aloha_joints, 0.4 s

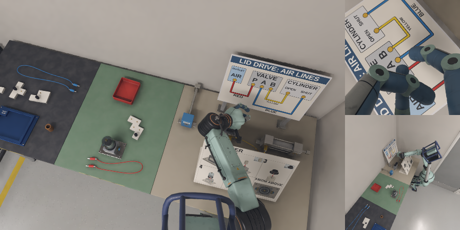R joints -35 11 79 -65 78 -38, 555 106 336, 59 -61 -53, 29 78 -56, 26, tips 0 28 102, 15 9 146, -15 8 146. Torso joints 154. Base. Camera 36 292 1408, 37 11 -92, 28 -96 0
[-0.604, 0.190, 1.374, -1.138, 1.354, -0.671, 0.18, 0.000, 0.028, 0.102, 0.015, 0.009, 0.146, -0.015, 0.008, 0.146, 0.154, 0.000, 0.000, 0.000]

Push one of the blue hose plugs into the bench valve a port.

[-0.668, 0.366, 1.068, -1.009, 1.689, -0.731, 0.19, 0.000, 0.028, 0.102, 0.016, 0.009, 0.146, -0.015, 0.008, 0.146, 0.154, 0.000, 0.000, 0.000]
